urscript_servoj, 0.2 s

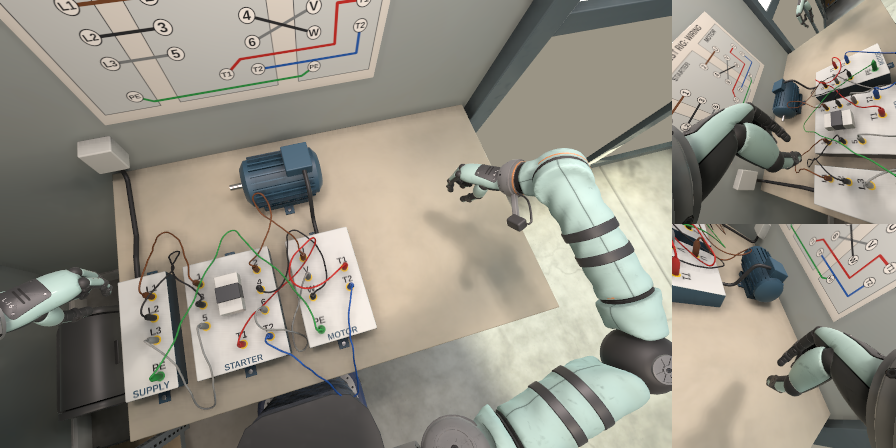R joints 65 102 -39 90 141 -78 -3, 528 -433 175, 0 1 -100, 83 55 1, 10, tips 13 23 104, 13 55 106, 5 36 63. L joints 99 85 -40 108 146 -100 35, 461 210 298, 0 0 -100, -62 79 0, 10, tips 13 -23 104, 13 -55 106, 6 -37 62. Torso joints 161. Base. Camera 330 -73 781, 30 -14 -94, -27 -96 6
servoj([1.1278, 1.7787, -0.6855, 1.5680, 2.4570, -1.3530, -0.0518]) # right
rq_move(225) # right
set_thumb([0.013, 0.023, 0.104]) # right
set_index([0.013, 0.055, 0.106]) # right
set_middle([0.005, 0.036, 0.063]) # right
servoj([1.7212, 1.4864, -0.7022, 1.8769, 2.5447, -1.7503, 0.6135]) # left
rq_move(222) # left
set_thumb([0.013, -0.023, 0.104]) # left
set_index([0.013, -0.055, 0.106]) # left
set_middle([0.006, -0.037, 0.062]) # left
set_torso([0.161])
set_base([0.000, 0.000, 0.0000])

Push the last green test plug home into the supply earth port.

servoj([1.1418, 1.7306, -0.6883, 1.3869, 2.4521, -1.4298, -0.0915]) # right
rq_move(224) # right
set_thumb([0.013, 0.024, 0.105]) # right
set_index([0.012, 0.055, 0.106]) # right
set_middle([0.005, 0.036, 0.062]) # right
servoj([1.7217, 1.4859, -0.7028, 1.8763, 2.5448, -1.7513, 0.6138]) # left
rq_move(223) # left
set_index([0.013, -0.055, 0.105]) # left
set_base([0.000, 0.000, 0.0003])
